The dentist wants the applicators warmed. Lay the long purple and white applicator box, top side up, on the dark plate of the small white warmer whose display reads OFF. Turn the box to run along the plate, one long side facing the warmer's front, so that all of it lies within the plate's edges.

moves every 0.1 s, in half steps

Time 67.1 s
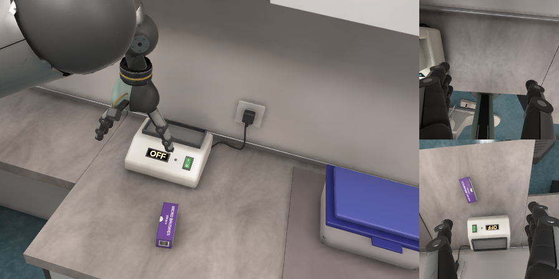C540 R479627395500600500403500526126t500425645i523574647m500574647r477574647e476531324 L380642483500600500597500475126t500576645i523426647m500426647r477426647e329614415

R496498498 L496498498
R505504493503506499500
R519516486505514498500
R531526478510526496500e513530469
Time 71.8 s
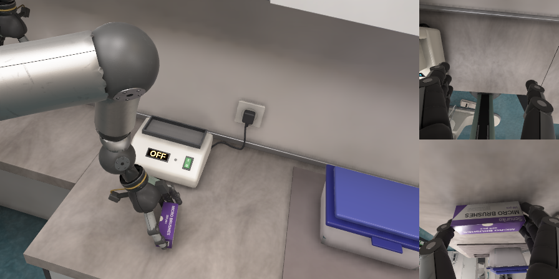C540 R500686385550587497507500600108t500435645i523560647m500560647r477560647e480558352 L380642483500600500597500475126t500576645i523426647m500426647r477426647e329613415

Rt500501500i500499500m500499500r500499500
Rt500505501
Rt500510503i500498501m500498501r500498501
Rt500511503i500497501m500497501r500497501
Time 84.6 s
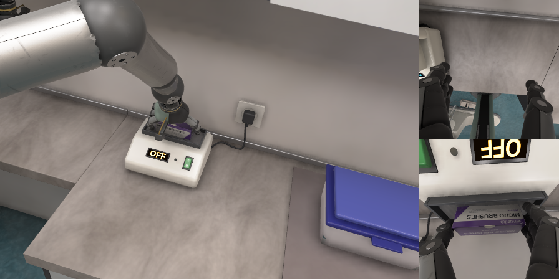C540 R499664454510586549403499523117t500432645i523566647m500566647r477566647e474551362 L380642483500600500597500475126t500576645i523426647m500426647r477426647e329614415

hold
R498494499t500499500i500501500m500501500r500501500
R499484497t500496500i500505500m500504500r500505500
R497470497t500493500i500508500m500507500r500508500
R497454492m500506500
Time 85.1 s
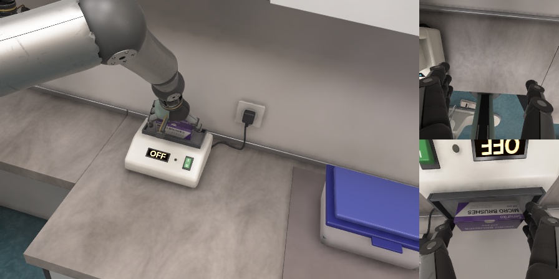C540 R499661454510586549403499523125t500428645i523571647m500571647r477571646e474549361 L380642483500600500597500475126t500576645i523426647m500426647r477426647e329614415

R500442485
R503436467
R505438448
R508450430
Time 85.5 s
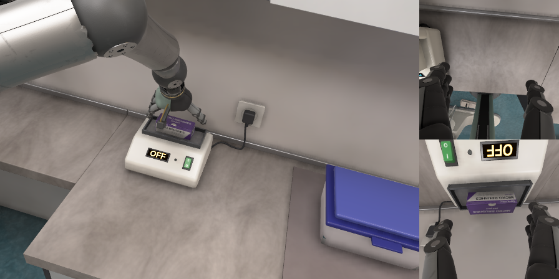C540 R500649448510586549403499523126t500425645i523574647m500574647r477574646e476541351 L380642483500600500597500475126t500576645i523426647m500426647r477426647e329614415

R510462420501500498500
R510474415
R509480417
R506484429
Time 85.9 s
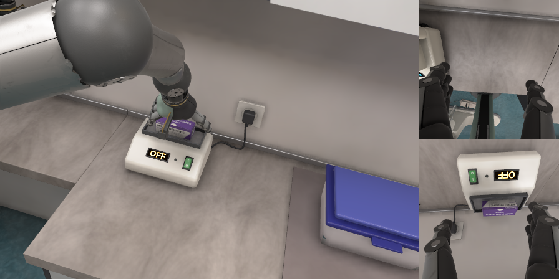C540 R502643430511586550403499522126t500425645i523574647m500574647r477574646e480540330 L380642483500600500597500475126t500576645i523426647m500426647r477426647e329613415

R505490446e501498455
R502494468e499496482
hold
hold
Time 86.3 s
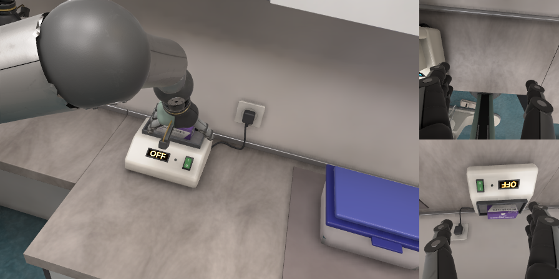C540 R503642423510586550403499522126t500425645i523574647m500574647r477574646e480539323 L380642483500600500597500475126t500576645i523426647m500426647r477426647e329613415

hold
hold
hold
hold
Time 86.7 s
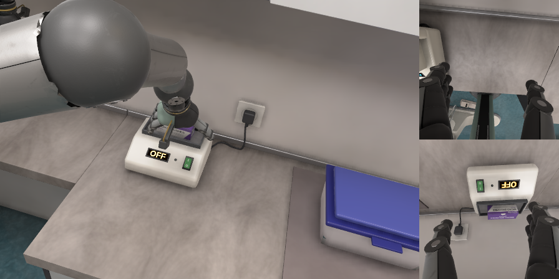C540 R503642423511586550403499522126t500425645i523574647m500574647r477574646e480539323 L380642483500600500597500475126t500576645i523426647m500426647r477426647e329613415

hold
hold
hold
hold
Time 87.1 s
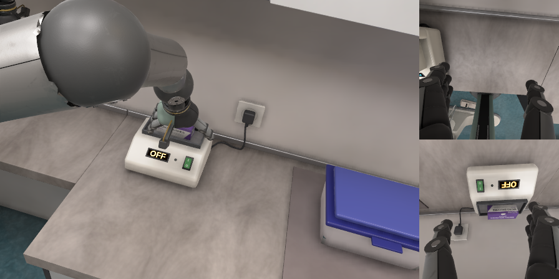C540 R503642423511586550403499522126t500425645i523574647m500574647r477574646e480539323 L380642483500600500597500475126t500576645i523426647m500426647r477426647e329613415

hold
hold
hold
hold
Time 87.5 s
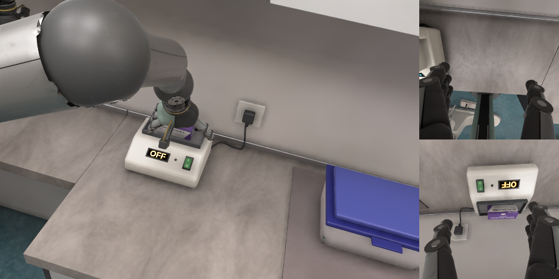C540 R503642423511586550403499522126t500425645i523574647m500574647r477574646e480539323 L380642483500600500597500475126t500576645i523426647m500426647r477426647e329613415

done
